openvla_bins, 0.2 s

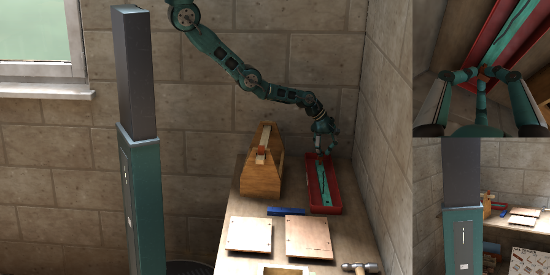R 483 60 2026, 7 93 37, -99 3 13, 16, tips 0 -17 152, 14 8 153, -14 8 152. Base. Camera 921, -1 -92 -38

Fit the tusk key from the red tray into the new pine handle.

128 128 128 128 128 128 16 128 130 128 128 128 128 127 128 128 128 128 128
